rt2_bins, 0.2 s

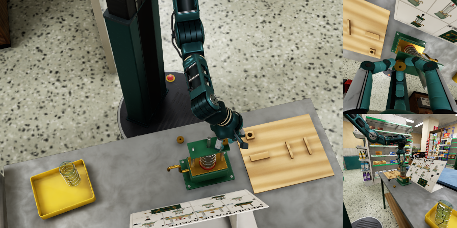R 413 -375 225, -1 -1 -100, -89 -45 1, 26, tips 0 -20 151, 19 11 152, -18 10 151. Base. Camera 599 -1050 1668, -23 42 -88, 90 42 -4

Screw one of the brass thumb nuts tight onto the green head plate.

0 128 128 128 128 127 207 213 128 128 128 128 128 128 128 128 128 128 128 128
